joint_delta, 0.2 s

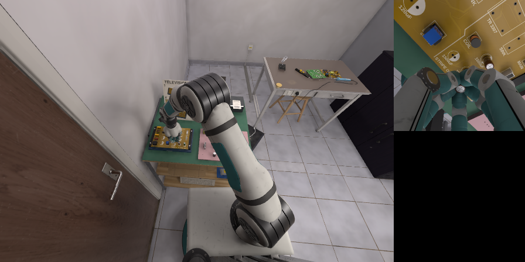R joints -35 46 96 -1 38 131, 522 318 96, 0 -2 -100, -9 -100 2, 6, tips 0 -9 146, 10 -3 147, 7 10 146, -7 10 147, -10 -3 146. Torso joints 761. Base. Camera 15 188 896, 58 -1 -82, -2 -100 0

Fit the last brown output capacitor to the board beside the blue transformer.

R492528482504487505530t500529478i461513462m476467463r525467462l536511465 B500500500
